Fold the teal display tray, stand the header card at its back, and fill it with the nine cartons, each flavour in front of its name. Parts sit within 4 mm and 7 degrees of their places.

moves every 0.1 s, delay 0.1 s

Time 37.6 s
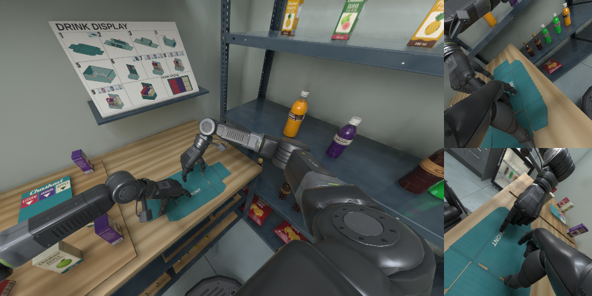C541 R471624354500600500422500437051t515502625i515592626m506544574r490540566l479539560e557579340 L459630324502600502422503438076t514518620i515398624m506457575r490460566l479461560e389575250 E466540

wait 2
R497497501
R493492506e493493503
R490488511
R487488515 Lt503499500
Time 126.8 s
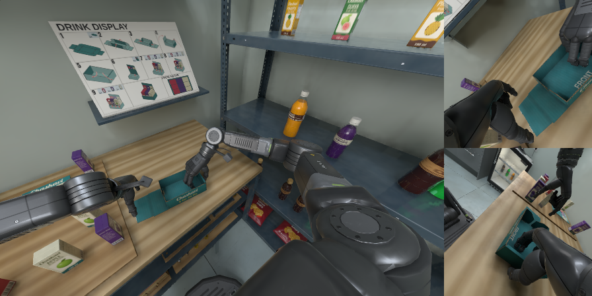C541 R476629349499600499418499442044t515517624i523577625m506575625r490540566l478539559e566579338 L427615320500600496529496404057t515504624i515408625m506456575r490460566l479461560e380549242 E466540

Rm500502500 L499504501490526499500t500488490i501512483
L499503501490527499500t500487484i501510485
L499504501492527499500i500503492
Ri501500500 L499505501495527498500t500496492i500503498
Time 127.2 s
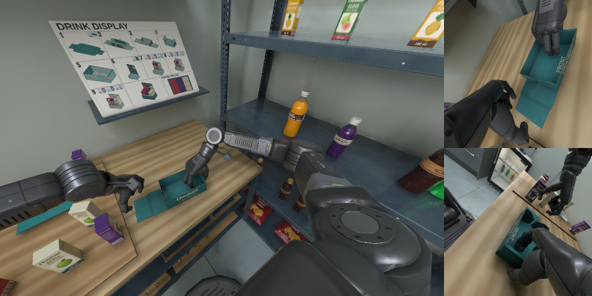C541 R476629349499600499418499442044t515517624i523577625m506576625r490540566l478539559e566579338 L426617320498599484497484401035t516489615i516422610m506456574r490460566l479461560e380546242 E466540

L498507499500527497500t500497496
L496508497505527496500t500497500i501504498m500500499r500500499l500500499
Ri500499500m500501501 L496509497509526495500t500499499i500501499m500500499
L496510497510527494500m500500501e493521484
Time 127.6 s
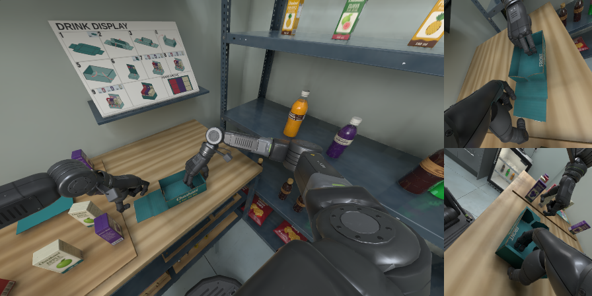C541 R476629349499600499418499442044t515517624i524577625m506576625r490540566l478539559e566579338 L425620320495599486455485412027t516482607i516425607m506456574r490460566l479461560e379551240 E466540

L497511497509526494500t501499499m500500501e496522488
L497511498509525494500r500500501e498524490
Ri500499501 L498513498508522495500
Rm501501501 L498514497506519496500
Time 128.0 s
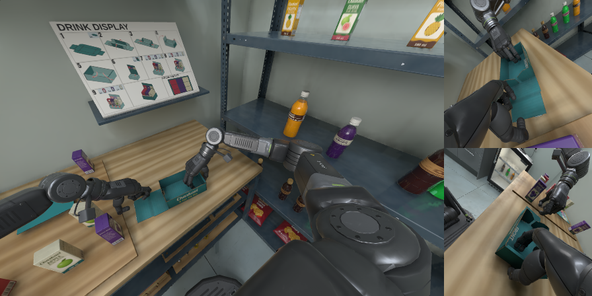C541 R476629349499600500418499442044t515517624i524576625m506576625r490540566l478539559e566579338 L424625320500600498429499430026t516482606i516425607m506457575r490460566l479461559e378560235 E466540

L499513497504514497500
L500511498502510497500
L501506499
Ri499500500
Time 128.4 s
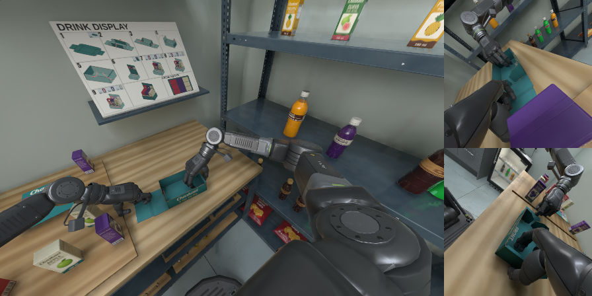C541 R476629349499600500418499442044t515517624i524576626m507576625r490540566l478539559e566579338 L424630319506600504416507446026t517481606i516425607m506457575r490460566l479461559e379568234 E466540

hold
hold
R506506503m500501501 L504499504
R510506508 L508499508
R513506511 L511499511
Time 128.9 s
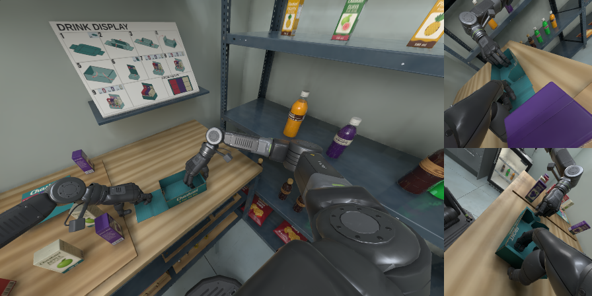C541 R477629349499600500418499442045t515517624i524577626m507577625r490540566l478539559e566579338 L425631320506600504415507447026t517481606i516425607m506457575r490460566l479461559e379569235 E466540

R515506512i500497500 L511499511
R515506512 L511499511
R514506512i500496500m499498501 L510499510
R513506511r500501500 L510499509e505497510
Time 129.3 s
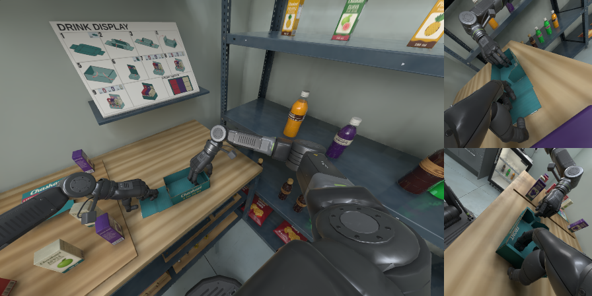C541 R481629353499600500419499442046t515517624i524578626m507578626r490540566l478539559e568579338 L429631324506600503415507447026t517481606i516425607m506457575r490460566l479461559e382569240 E466540

R511506509i500495499 L507500508
R508506506m499497500 L505500504
L502500501
Ri500501500m500496500
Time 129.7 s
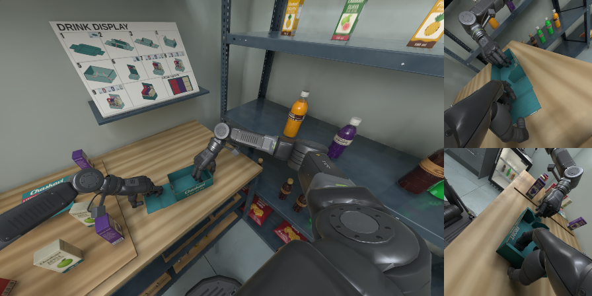C541 R484629357499600500419499442044t515517624i524574625m506579625r490541566l478539559e570578338 L432631327506600503415507447026t517481606i516425607m506457575r490460566l479461559e383569244 E466540

Ri500502501
Ri500503501r500499500
L499503499501501500500
Ri500504501 L496510500501502501500
Rm501497501 L495512500
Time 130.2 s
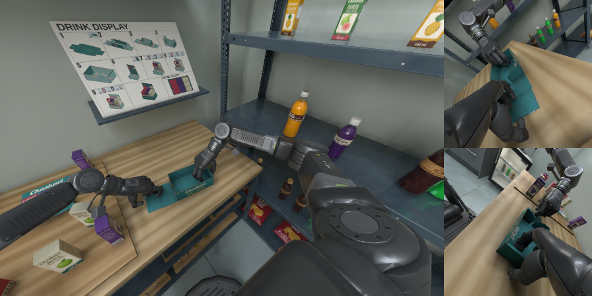C541 R484629357499600500418499442043t515517624i524574625m506577625r490540566l478539559e570578338 L432631327506600504415507448026t517481606i516425607m506457575r490460566l479461559e383569243 E466540

L499507501
Ri500505500 L504502502
Ri500505500 L507502503
Ri500505500r500500499 L508502504
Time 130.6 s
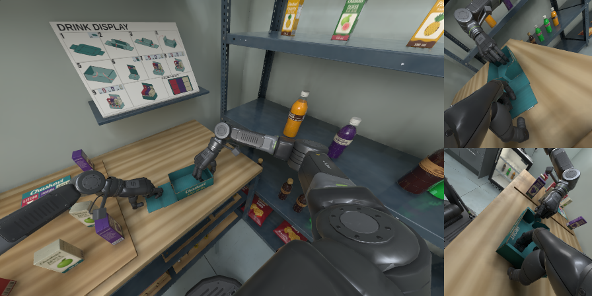C541 R484629357499600500418499442043t515517624i524574625m506576625r490540567l478539559e570578338 L431634328505600504415507449026t517481606i516425607m506457575r490460566l479461559e384571244 E466540

Rm500499501 L508502504t499501501
L507502503
hold
Rm500500501 L504501501t499499500
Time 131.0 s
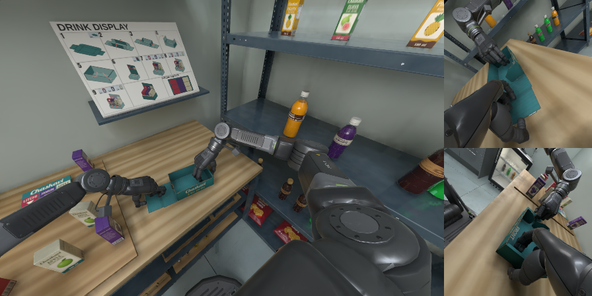C541 R484629357499600500418499442044t515517624i524577625m506575625r490540566l478539559e570578338 L433634329505600504414506449027t516483607i516425607m506457575r490460566l479461559e386571246 E466540

Rm500501501 L503500501
Rm500502501 L502497500
Ri500501501m500503501 L502495500t500498500
Rm500503501 L503492501
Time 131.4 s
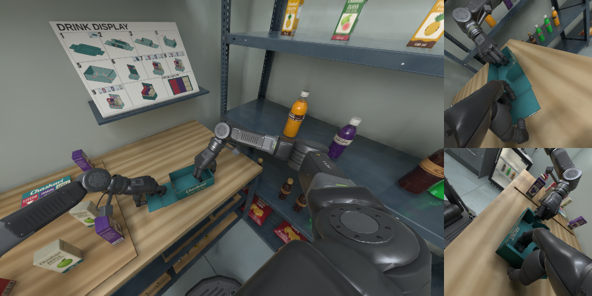C541 R484629357499600500418499442044t515517624i524578625m506574625r490540566l478539559e570578338 L434634329505600504414506449027t516483607i516425607m506457575r490460566l479461559e386571246 E466540

Rm500503501 L504489501t500498499
Ri500500501m500504501 L506487502
L507485503t500497498e501490506
Rm500504501 L509485504t500496498
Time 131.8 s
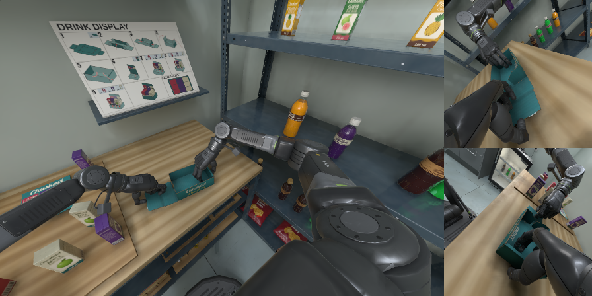C541 R484629357499600500418499442044t515517624i524577626m506574625r490540566l478539559e570578338 L434630330505600504415507448028t516483608i516425607m506457575r490460566l479461559e385569246 E466540

L509485504
Ri500500499m500503501 L508489503
hold
L498501497
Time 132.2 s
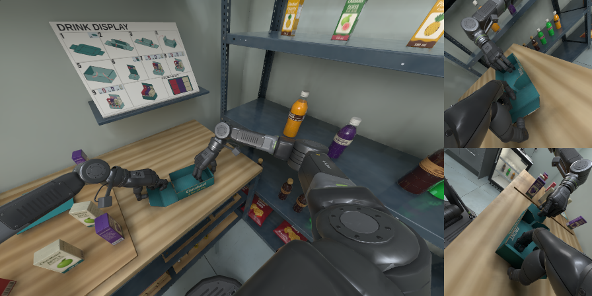C541 R484629357499600500418499442045t515517624i524577626m506576626r490540566l478539559e570578338 L437625331505600504414507449025t516481606i516425607m506457575r490460566l479461559e386566248 E466540

Ri500499500m500503501 L489509492
L485517491
Ri500498500 L487521492
L493519496t500501501
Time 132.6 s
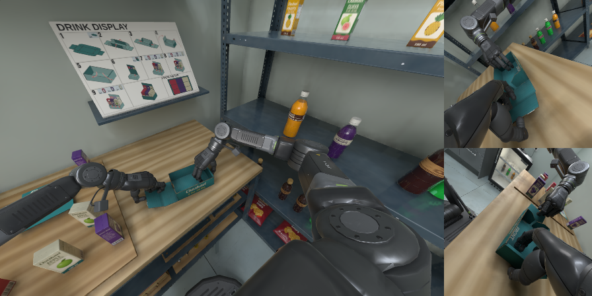C541 R484629357499600500418499442045t515517624i524578625m506577625r490540566l478539559e570578338 L434627329505600504414507449024t516480606i516425607m506457575r490460566l479461559e384568245 E466540

L500514500t500502501
Ri500497501 L506507503
L509502504e504498508
L508499504
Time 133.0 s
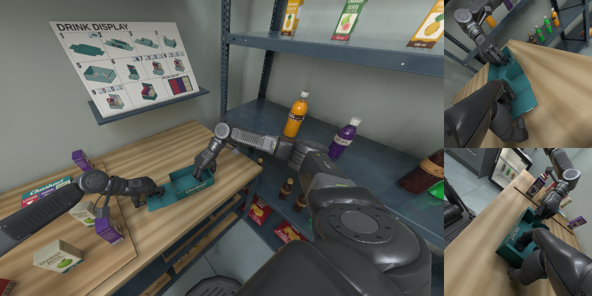C541 R484629357499600500418499442045t515517624i524577625m506576625r490540566l478539559e570578338 L433634329506600504414507449026t516481606i516425607m506457575r490460566l479461559e385572245 E466540

Rm500502501 L506495502
L506491502
L506486502
L507483503t501498499
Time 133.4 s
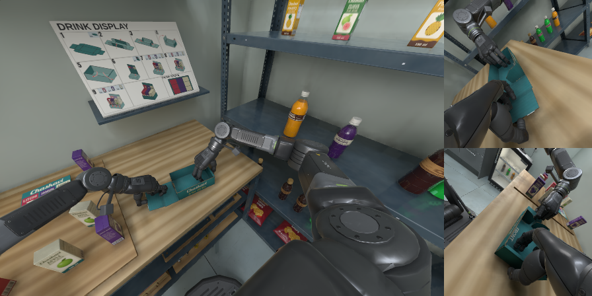C541 R484629357499600500418499442044t515517624i524575626m506577625r490540566l478539559e570578338 L435632330505600504414507449027t516483607i516425607m506457575r490460566l479461559e386570247 E466540

Ri499500500m500501501 L509480504
L511477505
L513475506
Ri499500500 L515475508t500499500
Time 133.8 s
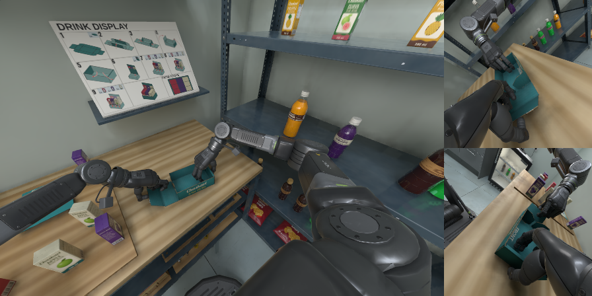C541 R484629357499600500418499442044t515517624i524575626m506577625r490540566l478539559e570578338 L437626331505600504414507449026t517482606i516425607m506457575r490460566l479461559e386566248 E466540

Ri499501500 L518476510e508484514
L521478512
Ri500501500m501500501 L523481513
L523486513
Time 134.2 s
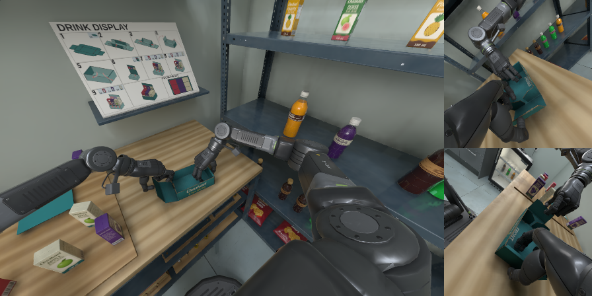C541 R484629357499600500418499442044t515517624i523575625m506577625r490540566l478539559e570578338 L445615336506600504414507449026t516481606i516425607m506457575r490460566l479461559e389561254 E466540

L522489513
Ri500501500m500499501 L518493510
Rm500499501 Lt499500500
L496497497
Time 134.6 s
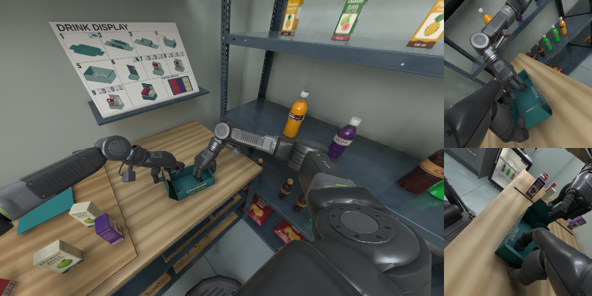C541 R484629357499600500418499442044t515517624i524576625m506577625r490540566l478539559e569578338 L453611341505600504414507449026t517481606i516425607m506457575r490460566l479461559e394559260 E466540

L482494489e487495488
Ri500501500m500498501 L472491483e481494481
L467490479e479496477
Ri500502500 L465489477e478497472
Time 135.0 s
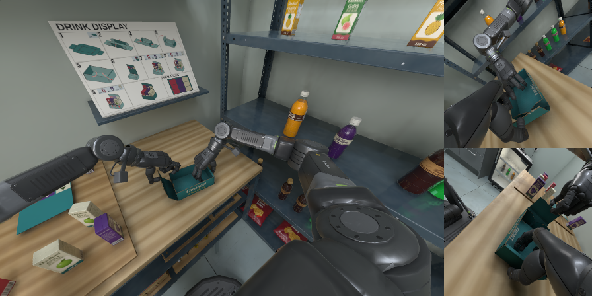C541 R484629357499600500418499442044t515517624i524575625m506577625r490540566l478539559e569578337 L450609338505600504414507449026t516481606i516425607m506457575r490460566l479461559e390557256 E466540

Rm500498501 L462489475e478496470
Rm500498501 L463490475e480496470
L466491477e484496474
Rm500498501 L473493481
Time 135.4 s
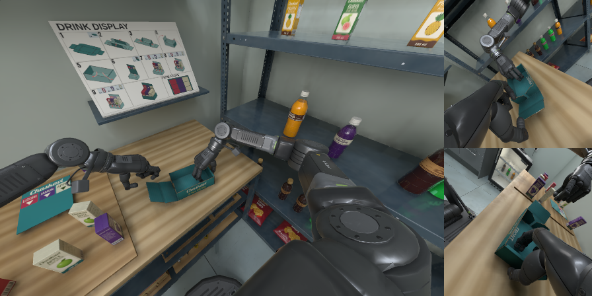C541 R484629357499600500418499442044t515517624i524576625m506577625r490540566l478539559e570578338 L433605328505600505414507449026t516481606i516425607m506457575r490460566l479461559e381555244 E466540

L480494486
Rm500498501 L488496491
Ri500502501 L495498496
hold
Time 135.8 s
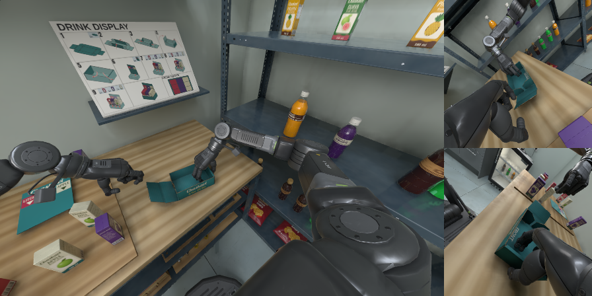C541 R484629357499600500418499442044t515517624i524576625m506577625r490540566l478539559e570578338 L424602322506600505414507449026t516481606i516425607m506457575r490460566l479461559e378555236 E466540

L500500500
hold
Li500500501
Lt501502504i500497506m500500504
Rm500497500 Lt502510513i501487515m499495522
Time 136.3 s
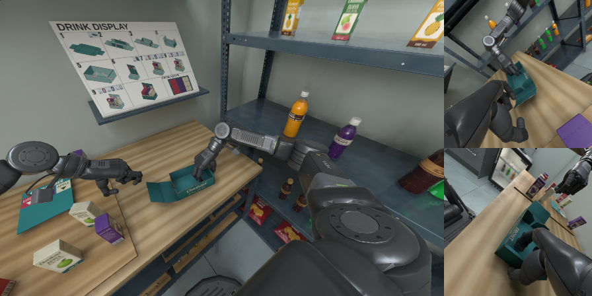C541 R484629357499600500418499442044t515517624i524576626m506577626r490540566l478539559e570578338 L424603322505600504414507449026t516481606i516424608m506457575r490460566l479461559e377555236 E466540

Lt503520517i503477516m499472544
Lt497526512i505476510m500448544
Lt498520505i505487503m501447527
Ri500502500 Lt499512500i505496500m502462508
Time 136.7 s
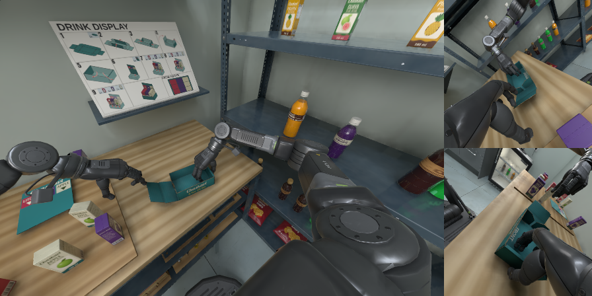C541 R484629357499600500418499442044t515517624i524576626m506577625r490540566l478539559e570578338 L424603322505600504414507449079t516504624i520398625m505421623r490460566l479461559e377555236 E466540

Lt500505499i503497499m501482500
hold
hold
Lm500499500
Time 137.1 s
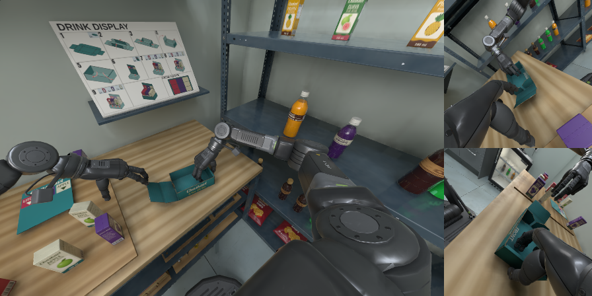C541 R484629357499600500418499442044t515517624i524576625m506576625r490540566l478539559e570578338 L424603322505600504414507449096t516511623i523395624m506395625r490460566l479461559e377555236 E466540

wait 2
L500501499500500499500t500492501i500507501m500503500
L499503498501500497500t500487501i500513501m500509500
L497505497503501495500t500484501i500516501m500512500
L497507497504501494500t499486500i500513500m500513500
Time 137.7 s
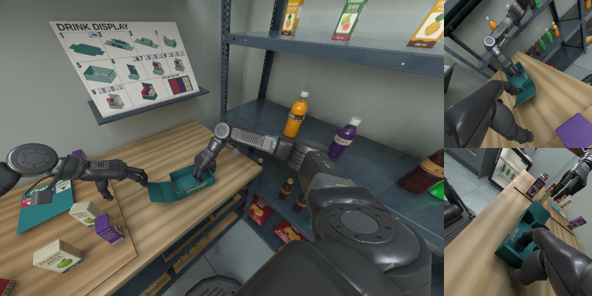C541 R484629357499600500418499442044t515517624i524576625m506577625r490540566l478539559e570578338 L423603321507600505415509449091t516505624i523401625m506397625r490460566l479461559e377556235 E466540

Rm500497500 L497508497504501494500t499486500i500513500m500512500
L498508497503500494500t500486500i500513500m500512500
L499509498502500496500t500492500i500511500m500512500
L501512499502500497500t500495500i500505500m500512500
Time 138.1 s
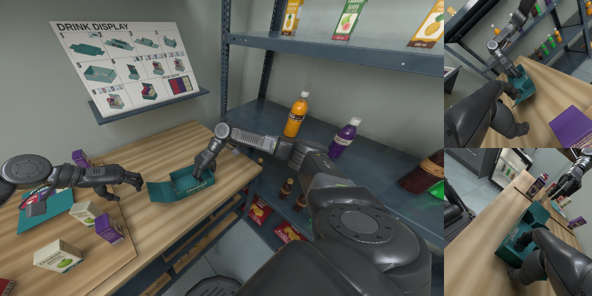C541 R484629357499600500418499442044t515517624i524576625m506576625r490540566l478539559e570578338 L422606320516598510415519450057t515488624i523419625m506413625r490460566l479461559e376561232 E466540

L502514500t500497500i500503500m500505500
L503514501501500499500m500504500
L504514502t501493499i500505499m500503499r500500499
Ri501502500 L504513502500500499500t500499500i501500500m500502500r499500500
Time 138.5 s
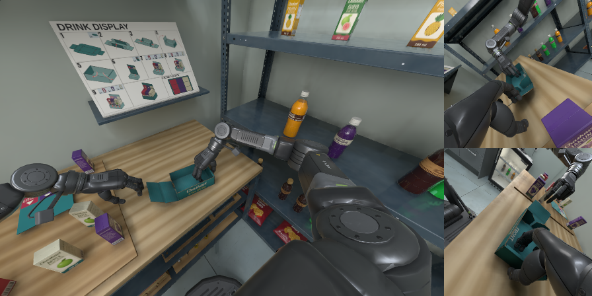C541 R484629357499600500418499442044t515517624i524576625m506576625r490540566l478539559e570578338 L423612320519598512416522451043t515482624i523425625m506423625r490460566l479461559e377566231 E466540

L503512501500500499500t500493499i500503500m500504499r500500499e502505502
L503510501501500499500t500503501i500498501m500500501r500500501l500500501e501504501
L502507501r500499500e501503501
Ri500502501 L502505500r500500501
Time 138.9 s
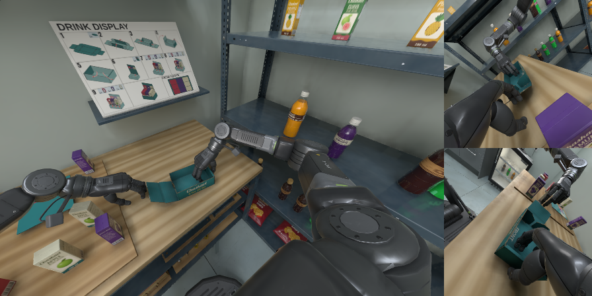C541 R484629357499600500418499442044t515517624i524576625m507576625r490540566l478539559e570578338 L425618321520597512416524451037t515478624i524427625m506426625r490460566l479461559e377568232 E466540

Rm499497501 Lt500502500
hold
Lr500500499
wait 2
L504496502501500498500
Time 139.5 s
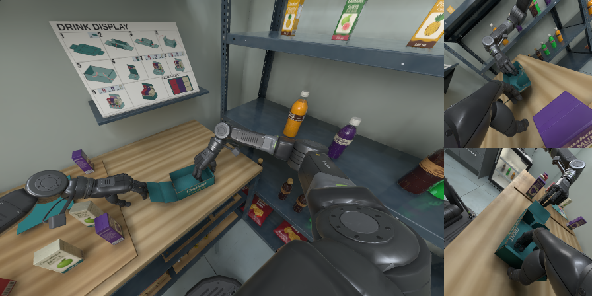C541 R484629357499600500418499442044t515517624i523576626m506576625r490540566l478539559e570578338 L425619322520597513416524451041t515482624i524425626m506425626r490460566l479461560e378569232 E466540

Rm500498500 L509492505502500496500
L512490506502500496500
L512489507502500496500
Ri501503500 L514490507502501496500
